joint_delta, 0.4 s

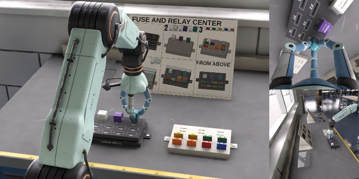R joints -4 27 87 -1 55 -2, 527 42 71, 0 0 -100, 99 12 0, 24, tips 0 -17 145, 18 11 146, -19 11 146. Torso joints 172. Base. Camera -665 -417 844, 82 31 -47, 34 -94 -3

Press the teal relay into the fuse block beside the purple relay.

R501508512502475498485t500519489i469486480m531485479
